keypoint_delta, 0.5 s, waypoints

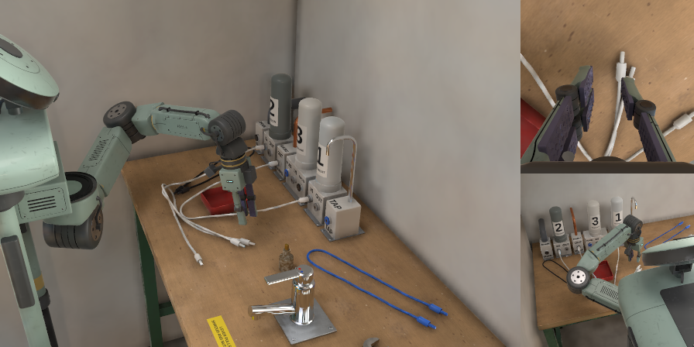R -34 868 1260, 17 98 -5, -35 1 -94, 30. Base. Camera 949, 0 51 86, 100 -1 0

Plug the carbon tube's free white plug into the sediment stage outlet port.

R501516483500501495494500497 B500500500
